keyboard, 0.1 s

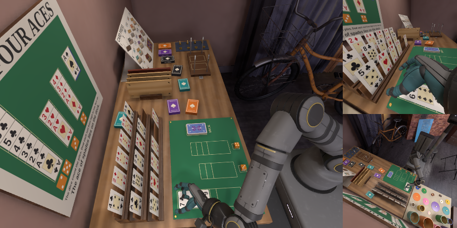R -9 635 163, -76 65 -3, -4 0 100, 39, tips 12 3 105, 13 73 105, 6 37 62. Base. Camera 1524, -3 77 64, 100 4 0

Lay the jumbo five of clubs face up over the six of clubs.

> a8 r6 s2 j6
